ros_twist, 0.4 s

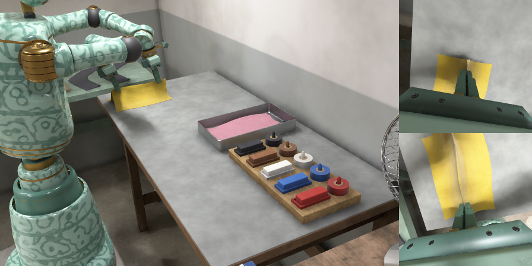R 380 129 72, 26 0 -97, 0 -100 0, 2. L 564 128 70, 18 0 -98, -1 -100 0, 2. Base. Camera 47 -1575 689, 34 83 -45, 91 -41 -8

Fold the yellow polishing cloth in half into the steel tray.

right_twist: {linear: {x: -0.001, y: 0.000, z: 0.008}, angular: {x: 0.00, y: 0.00, z: 0.00}}
right_gripper: {position: 0.001}
left_twist: {linear: {x: -0.002, y: -0.001, z: 0.012}, angular: {x: 0.00, y: 0.00, z: 0.00}}
left_gripper: {position: 0.002}
cmd_vel: {linear: {x: 0.000, y: 0.000}, angular: {z: 0.000}}
